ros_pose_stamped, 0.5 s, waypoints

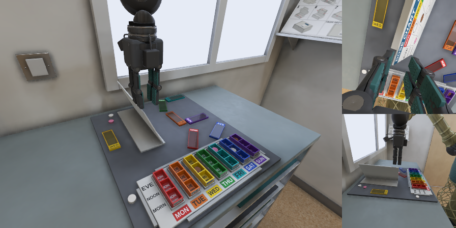R 749 -42 196, -1 0 -100, -30 -95 0, 30. Base. Camera 447 229 398, 52 -67 -53, -77 -64 4
pose: {position: {x: 0.7494, y: -0.0416, z: 0.1963}, orientation: {x: -0.988, y: 0.153, z: 0.003, w: 0.001}}
gripper: {position: 0.0304}
base: {forward: 0.0000, left: 0.0000, turn_left: 0.000}

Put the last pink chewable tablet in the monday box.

pose: {position: {x: 0.8713, y: -0.0182, z: 0.1762}, orientation: {x: -0.988, y: 0.156, z: -0.002, w: 0.001}}
base: {forward: 0.0001, left: 0.0000, turn_left: 0.001}
